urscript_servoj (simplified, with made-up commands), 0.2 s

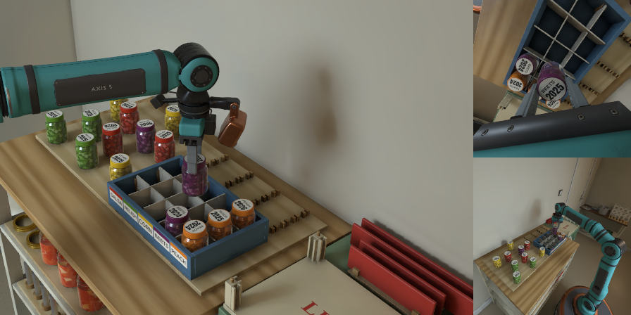R joints -1 7 83 0 90 28, 733 14 203, 0 1 -100, 46 89 0, 49. Camera 371 -1114 946, 32 79 -53, 93 -36 3
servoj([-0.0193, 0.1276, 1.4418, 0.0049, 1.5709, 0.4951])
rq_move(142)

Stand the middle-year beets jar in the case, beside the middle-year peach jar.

servoj([0.0235, 0.1395, 1.4257, -0.0007, 1.5740, 0.4519])
rq_move(165)
